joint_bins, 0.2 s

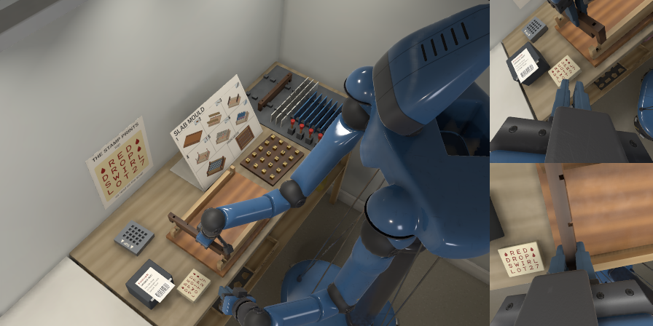R joints -32 31 80 -15 -111 61, 557 17 125, 13 -20 -97, -57 -82 10, 18. L joints 26 2 117 53 -102 -97, 489 222 173, 44 -65 -62, -88 -17 -45, 10. Torso joints 736. Base. Camera 436 804 1580, 0 -62 -79, -100 -2 2

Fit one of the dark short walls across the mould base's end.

128 126 126 128 132 129 0 128 128 128 128 128 128 27 128 128 128 128
